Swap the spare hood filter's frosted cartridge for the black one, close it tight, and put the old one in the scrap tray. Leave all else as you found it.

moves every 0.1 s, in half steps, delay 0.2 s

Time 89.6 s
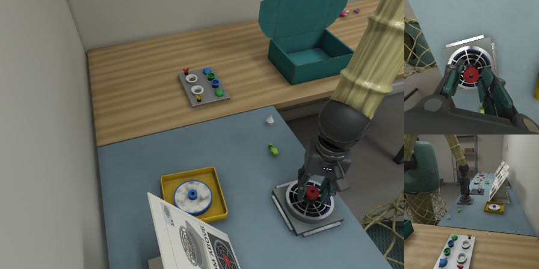C547 R563655349500600499400500499040e598489387

R500500500500386500500e462526582
R500502500500386500500
R502502501500386500500e463538584
R502500501500386500500
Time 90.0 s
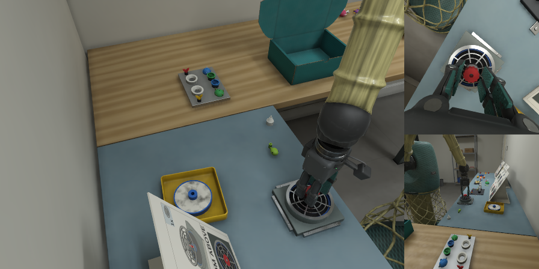C547 R563655349500600500429500429040e592493400

R500500500500386500500e466546581
R500502500500388500500
R500502500501390498500e474548567
R503500499501392498500
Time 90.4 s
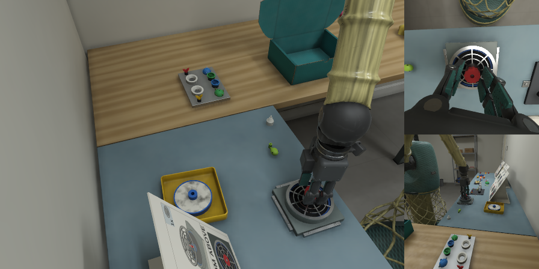C547 R563655349500600500510500401040e584502418

R502500501500394500500e478544554
R500500500500396500500
R501502498498396499500e484542543
R501502498500396500500e486542539
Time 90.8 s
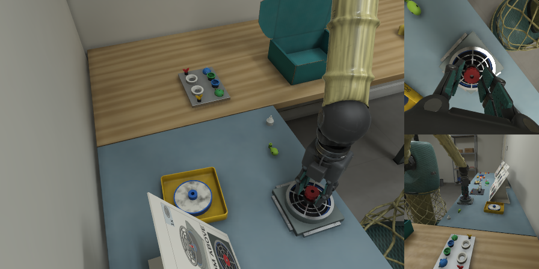C547 R564655349500600500586500449040e578514434

R502500501500396500500
R502500501501396498500e489534530
R500500500500398500500
R501500498498400499500e491530524
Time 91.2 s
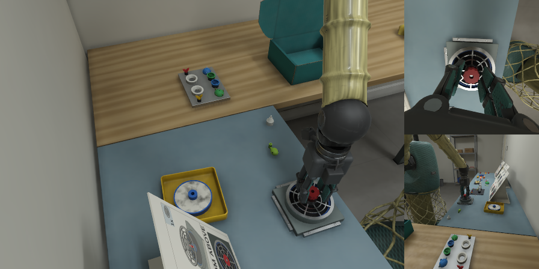C547 R563655349500600500596500527040e575522442

R501500498498400499500e491530524
R500500500500400500500e493530521
R500500500500400500500
R500500500500400500500e494526517
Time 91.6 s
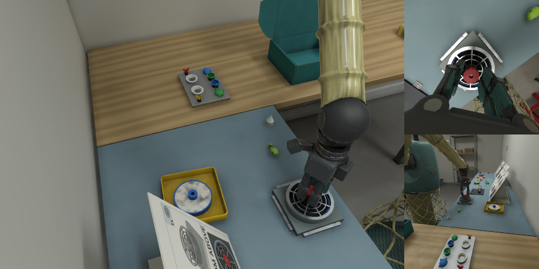C547 R563655349500600499558500581040e574527446

R502500501500424500475
R502500501500478500500
R501500498500532500500
R500500500500572500500e503486491
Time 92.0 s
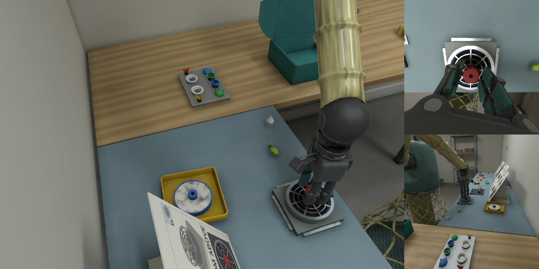C547 R563655349500600500491500600035e572532449

R500500500500594500500
R500500500500600500500e507474481
R500500500502602501500e505478481
R500500500502600501500
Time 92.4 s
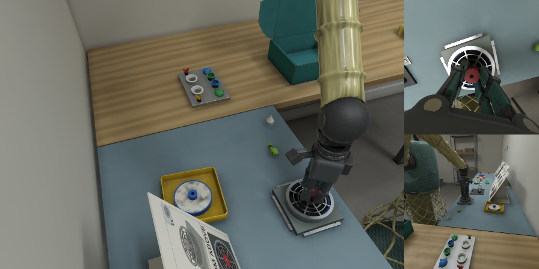C547 R563655349500600499537501593026e573529447

R500500500500600500500e508470473
R500500500502602501500e510470474
R500500500502604501500
R500500500500604500500e512464466
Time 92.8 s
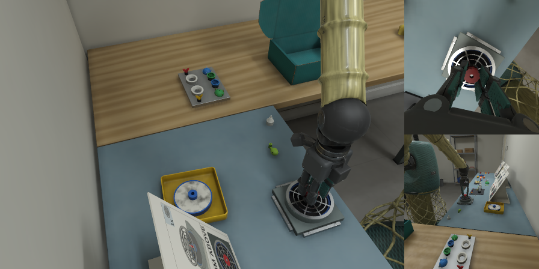C547 R563656349500600499591500541026e575523442

R500500500502604501500e510464465
R500500500502606501500
R500498500500608500500e518458456
R500498500502610501500
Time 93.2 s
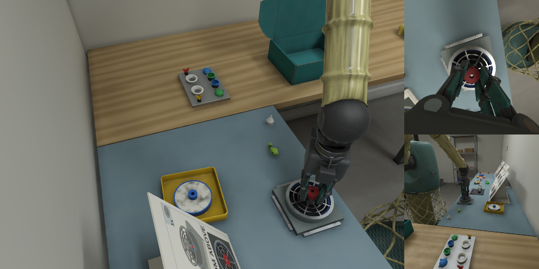C547 R563656349500600499589500454026e578513433

R500498500502610501500e521456442
R501498498500610500500
R501498498500612500500e530454430
R501498498502614501500e532454422
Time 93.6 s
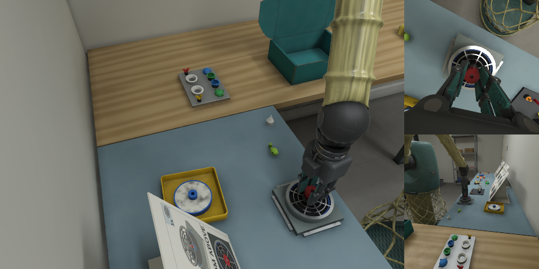C547 R563656349500600499524499403026e583504421

R501498498502614501500
R501498498502614501500e537460416
R501496498502616501500
R499496497502616501500
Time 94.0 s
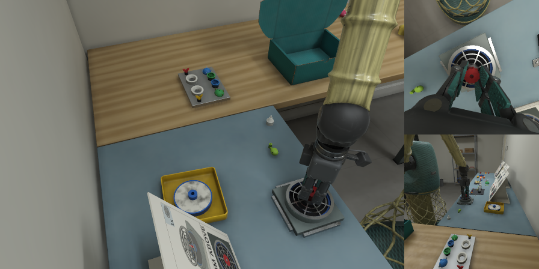C547 R564656349501600499441500419026e590495404

R499496497502614501500e535476421
R499496496502614501500
R499496497500614500500
R499496496500608500500e531488439
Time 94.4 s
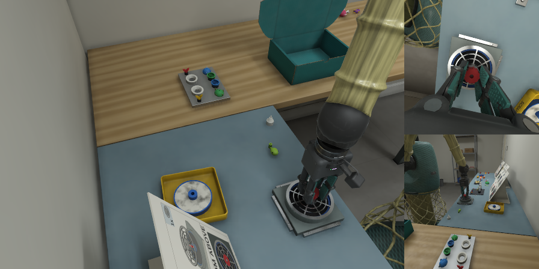C547 R564656349501600500400501495026e598490386

R499496497502570501500
R499496497500526500500
hold
hold
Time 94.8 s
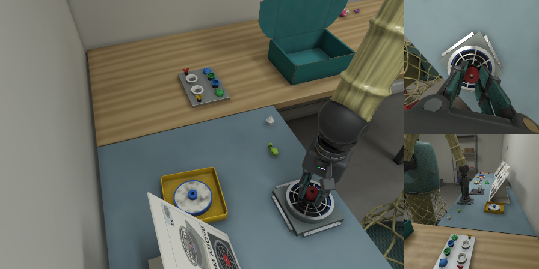C547 R564656349501600500417501556026e602488377

R500500500500500500500
hold
hold
hold
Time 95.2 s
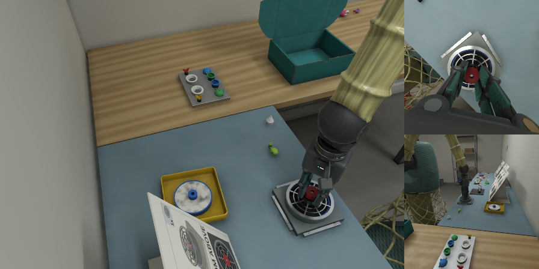C547 R564656349501600500418501558026e602488377

R500500500500500500500
hold
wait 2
R498498499499484502513e503498497
R499496497499464502500
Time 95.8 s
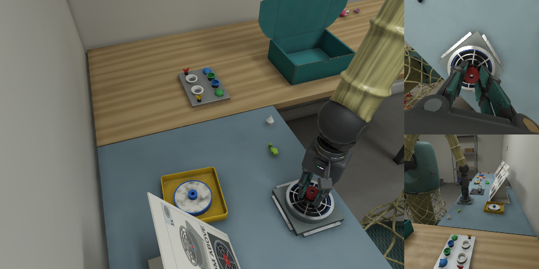C547 R564656349501600500418501558026e602488377

R499496497500432500500
R500498500500400500500
R499500502500386500500
R502502501500386500500e470514566
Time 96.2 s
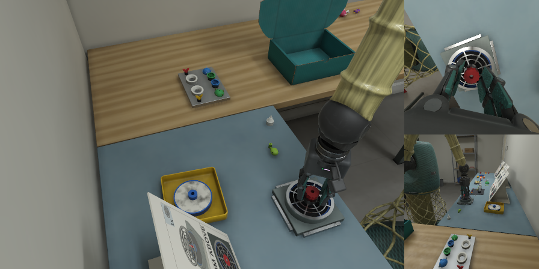C547 R563656349500600500401500510039e600489382

R500500500500386500500
R500500500500386500500e463524578
R499500502500386500500
R501502503500386500500e463536584
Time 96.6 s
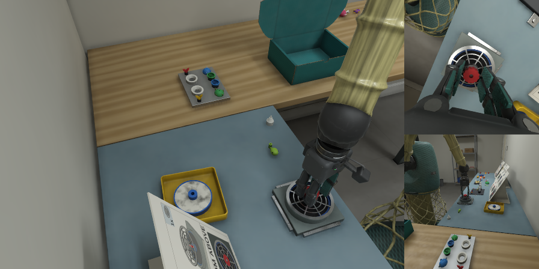C547 R563656349500600500429500429039e592492398

R502502501500386500500
R500500500500386500500e464546581
R501500498500386500500
R501502498500386500500e470550572
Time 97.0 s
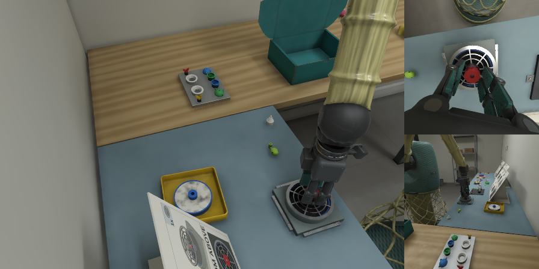C547 R564656349500600500499500400039e587498412

R503502499501388498500
R500500500501390498500e479548558
R500500500500392500500
R502500501500394500500e484540543
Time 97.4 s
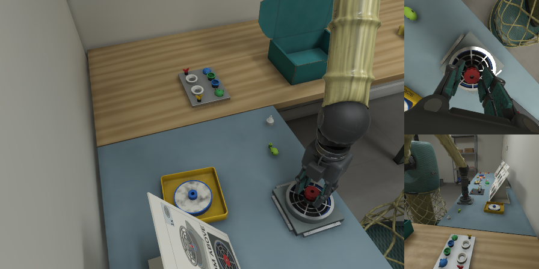C547 R563656349500600500582500443039e579512431

R503500499500394500500
R501502498498396499500e485538535
R500502500498396499500
R500500500500398500500e490534533
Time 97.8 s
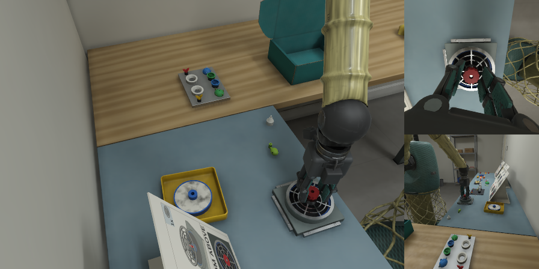C547 R563656349500600500598500521039e576520439

R503500499500400500500
R500500500500400500500e494526523
R500500500500400500500e493528521
R500500500501400498500
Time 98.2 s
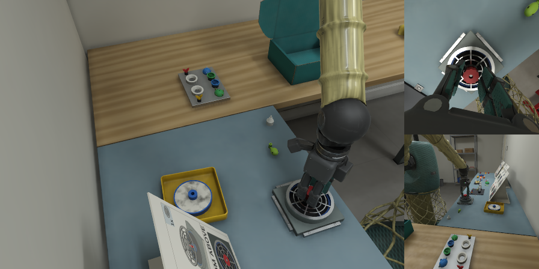C547 R563656349500600500555500584039e574527445

R500500500501400498476e494526517
R501500498500436500500
R500500500500490500500
R502500501500540500500e501492496
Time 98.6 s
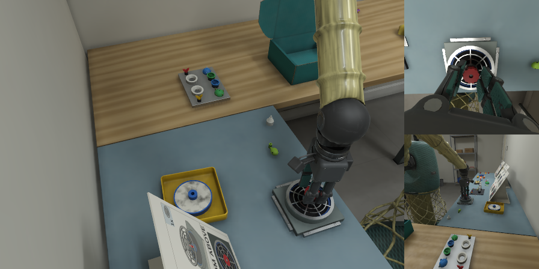C547 R563656349500600500494500600028e573531448

R502500501500578500500
R502500501500598500500e506476483
R502500501502604501500e506474483
R502500501502604501500
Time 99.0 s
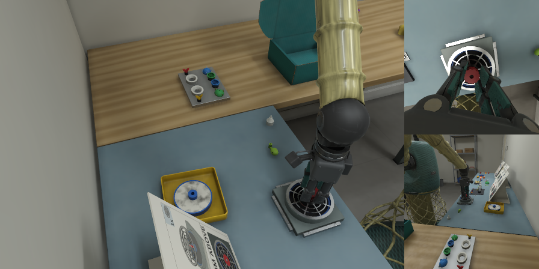C547 R563656349500600500530500595027e573530447

R502500501502604501500e509468476
R502500501502606501500
R502500501502606501500e511464470
R500500500502606501500
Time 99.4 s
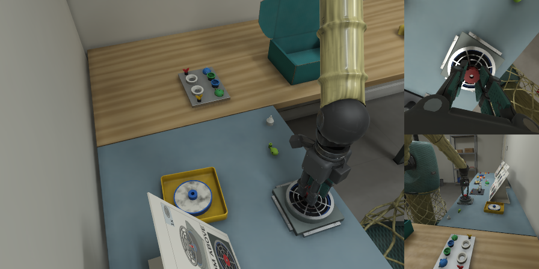C547 R563656349500600499589500546027e574524443

R500500500502606501500e513462464
R500498500502608501500
R500498500502608501500e516458455
R500498500502608501500
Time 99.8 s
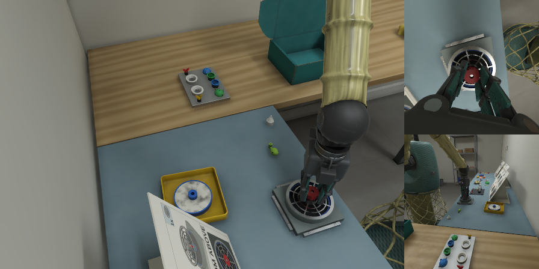C547 R563656349500600499590499457027e578514433

R500498500502610501500e520454444
R500498500502612501500
R500498500502614501500e530452428
R500498500502614501500
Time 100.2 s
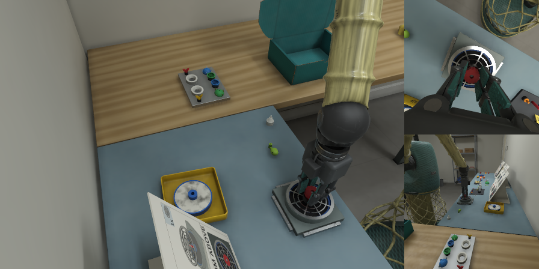C547 R564656349501600499528499404027e582504421

R500498500502616501500e534454417
R498496499502616501500
R498496499502616501500e538464414
R499496497502614501500
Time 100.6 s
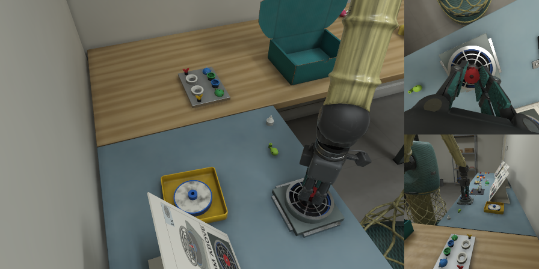C547 R564656349501600499452499412027e588497409

R499496497502614501500e538474418
R499496497502614501500
R499496497502614501500e535484427
R499496497502614501500
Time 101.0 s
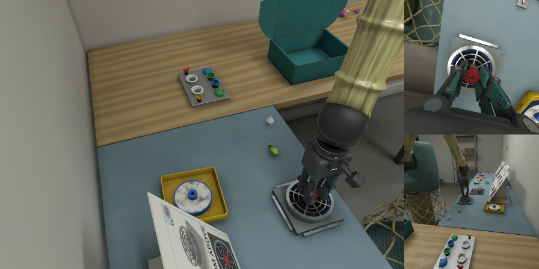C547 R564656349500600499400500493027e597490387

R499496497500598500500
R499496497500552500500
hold
hold
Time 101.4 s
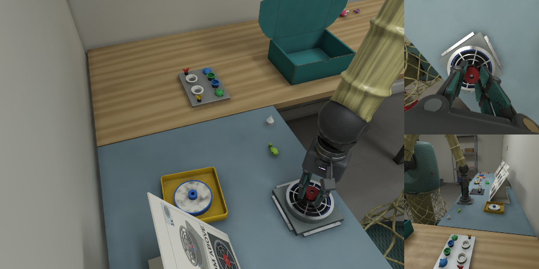C547 R564657349500600499417500556027e602488376

R500500500500500500500
hold
hold
hold
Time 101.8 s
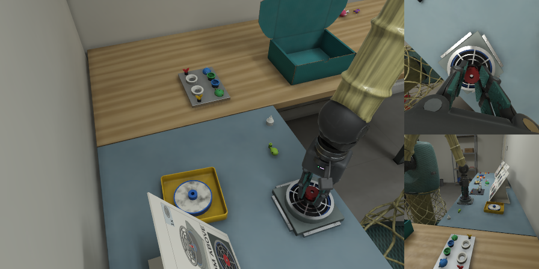C547 R564657349500600499418500557027e602488376

R500500500500500500500
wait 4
R498498499500484500513
R499496497500464500500
R499496497500432500500
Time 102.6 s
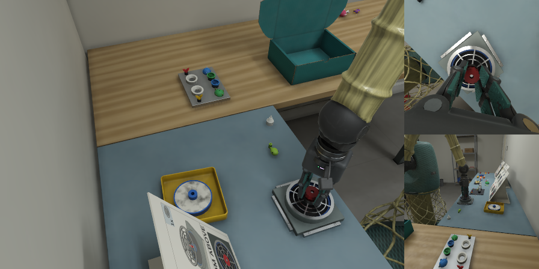C547 R564657349500600500417500556027e602488375

R500498500501402498500e473508556
R501500503501388498500e467512569
R499502502500386500500e468516571
R500500500500386500500e466520575
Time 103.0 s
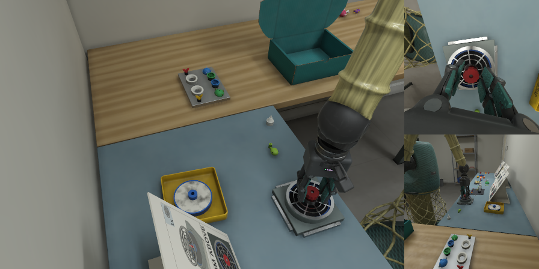C547 R563656349501600500401501488040e597490387

R503500499500386500500e464526581
R500500500500386500500
R500502500500386500500e464536583
R500502500500384500500
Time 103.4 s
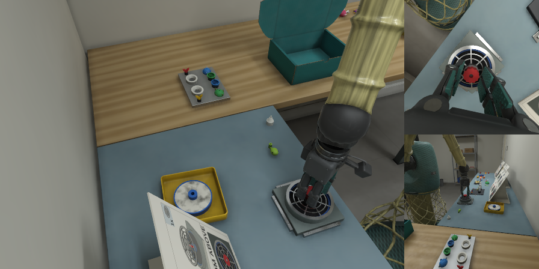C547 R563656349500600500446500416040e590495404

R502502501500386500500e466546581
R502500501500388500500
R500500500501390498500e471548568
R501500498501394498500
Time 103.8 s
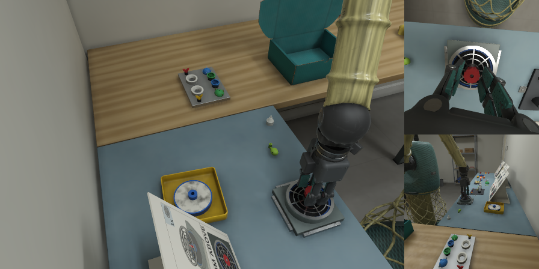C547 R563656349500600500531500405040e583505421

R500502500500396500500e478544554
R502500501500396500500
R502500501498396499500e486540544
R501500498498394499500
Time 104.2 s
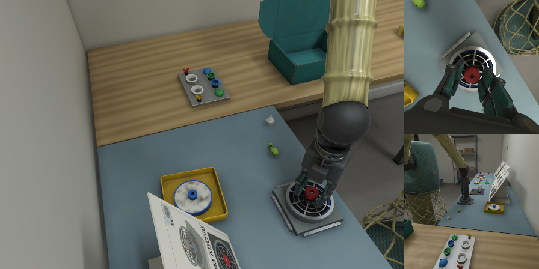C547 R563656349500600500591500458040e578514433

R501502498500394500500e487536536
R502502501500396500500
R500500500500398500500e490534528
R501500498500400500500
